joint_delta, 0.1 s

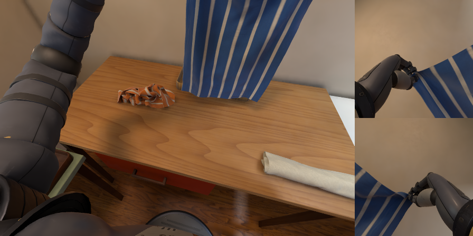R joints 82 35 -31 100 38 -65 29, 651 -177 1412, 79 23 -57, 55 15 82, 0, tips 15 40 125, 21 53 126, 4 50 125, -12 48 122, -27 49 109. L joints 87 29 -40 101 30 -69 38, 648 115 1411, 79 -20 -57, -55 15 -82, 0, tips 17 -46 121, 23 -59 126, 4 -56 125, -12 -52 122, -28 -53 109. Torso joints 706. Base. Head 15 52. Camera 123 19 1411, 60 16 -79, 26 -97 0

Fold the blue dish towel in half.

Rt503531485i497481491m501492496r500500500l499500500 Lt501481490i497516494m501506497r500500500l500500500 B500500500
